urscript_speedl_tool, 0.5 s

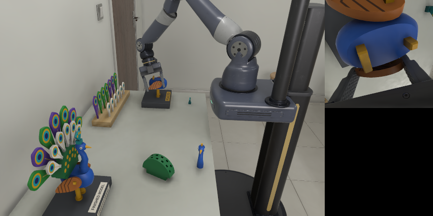R -34 526 1244, 25 91 -32, 97 -25 4, 76. Base. Camera 1392, 0 46 89, 100 0 0

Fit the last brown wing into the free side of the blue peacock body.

speedl(in_tool([0.007, 0.001, 0.000, 0.00, 0.00, 0.00]), a=5)
rq_move(99)
set_base([0.000, 0.000, 0.000])
